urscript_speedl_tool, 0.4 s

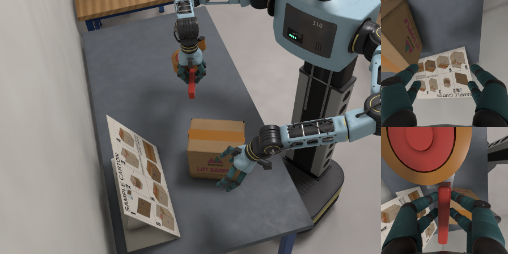R -73 1080 1125, 0 100 0, 100 0 1, 15, tips 17 -16 130, 19 16 130, -19 14 130, -19 -17 130. L 29 1151 755, -58 81 8, -13 0 -99, 95, tips 18 56 131, 19 -55 131, -19 -55 131, -19 56 131. Base. Camera 2192, -6 77 63, 100 7 0

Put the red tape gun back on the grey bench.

speedl(in_tool([-0.001, 0.001, 0.000, 0.00, 0.01, 0.00]), a=5) # right
rq_move(255) # right
set_thumb([0.000, 0.000, 0.000]) # right
set_index([0.000, 0.000, 0.000]) # right
set_middle([0.000, 0.000, 0.000]) # right
set_ring([0.000, 0.000, 0.000]) # right
speedl(in_tool([0.000, 0.002, 0.000, 0.00, 0.00, 0.00]), a=5) # left
rq_move(39) # left
set_thumb([0.000, 0.000, 0.000]) # left
set_index([0.000, 0.000, 0.000]) # left
set_middle([0.000, 0.000, 0.000]) # left
set_ring([0.000, 0.000, 0.000]) # left
set_base([0.197, 0.183, 0.002])
